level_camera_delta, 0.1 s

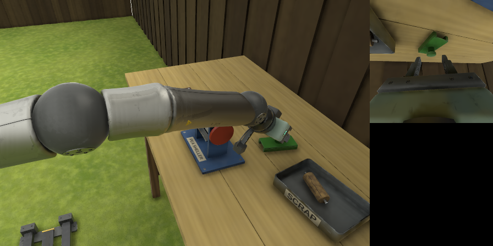R 256 477 590, 53 69 49, -67 0 74, 54. Base. Camera 544, 0 60 80, 100 1 0

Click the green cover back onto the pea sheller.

R501502502500500500500 B500500500
